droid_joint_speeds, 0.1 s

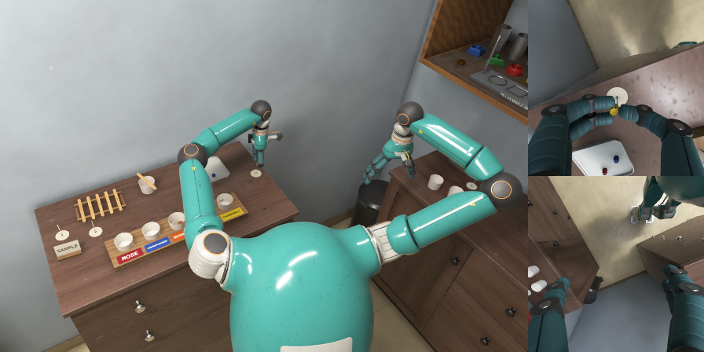R joints 55 132 -3 120 -40 98 126, 283 -336 210, 0 0 -100, 0 100 0, 126, tips 0 -75 146, 12 74 147, -12 74 147. L joints 116 37 -73 69 -82 97 -123, 564 34 54, 0 0 -100, -100 3 0, 4, tips 0 12 129, 12 -9 131, -12 -9 131. Torso joints 431. Base. Camera -595 227 1099, 71 -13 -69, -15 -99 4

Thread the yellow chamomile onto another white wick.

[0.01, 0.00, -0.01, 0.00, 0.00, 0.00, 0.00, 0.00, 0.000, 0.000, 0.000, 0.000, 0.000, 0.000, 0.000, 0.000, 0.000, -0.17, -0.01, -0.06, 0.10, -0.11, -0.17, 0.05, 0.99, 0.000, 0.000, 0.000, 0.000, 0.000, 0.000, 0.000, 0.000, 0.000, 0.000, 0.000, 0.000, 0.00]
